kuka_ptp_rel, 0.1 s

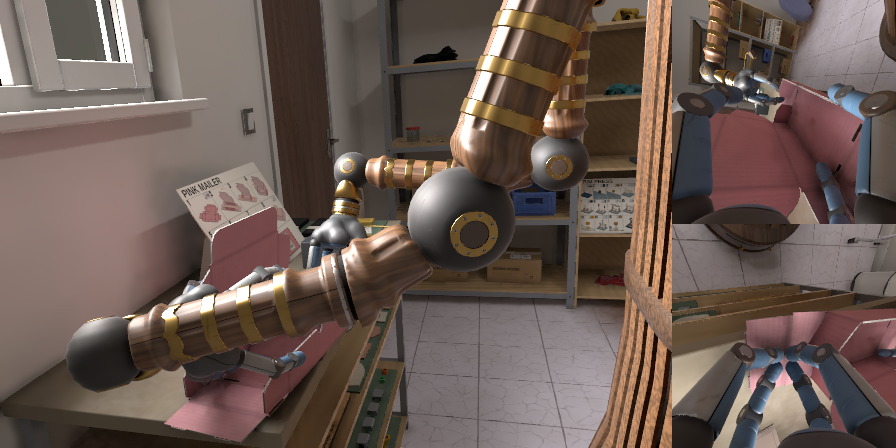R joints -12 -6 16 100 27 -89 -44, 530 -160 25, 12 42 -90, 72 58 37, 11, tips 0 -15 178, 16 0 179, 1 16 179, -17 1 179. L joints 8 15 10 64 63 -112 -51, 566 121 105, -17 -94 -30, -82 30 -48, 163, tips 0 92 179, 87 0 180, 0 -90 179, -90 0 180. Torso joints 578. Base. Camera 202 806 454, 29 -92 -25, -96 -28 -8

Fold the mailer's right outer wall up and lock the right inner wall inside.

R: GRIP(30.3)
L: PTP_REL {A1 0.13, A2 0.53, A3 -0.02, A4 -1.33, A5 -0.21, A6 0.02, A7 -0.15}
L: GRIP(164.2)
L: SET_ring({ring_x -1.3, ring_y 0.0, ring_z 0.4})
